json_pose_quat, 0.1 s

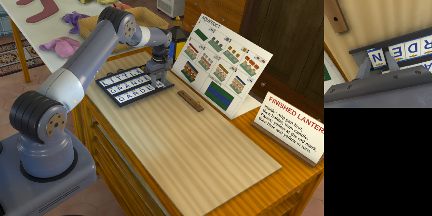R 673 173 32, -1 -1 -100, -99 11 1, 41. Base. Camera -182 -664 878, 56 53 -64, 72 -69 6
{"arm": {"position": [0.673, 0.173, 0.032], "rotation": [0.004, 0.669, -0.744, 0.000], "gripper": 0.041}, "base": [0.000, 0.000, 0.000]}

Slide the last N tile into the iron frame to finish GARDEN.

{"arm": {"position": [0.673, 0.173, 0.033], "rotation": [0.007, 0.669, -0.744, -0.002], "gripper": 0.049}}
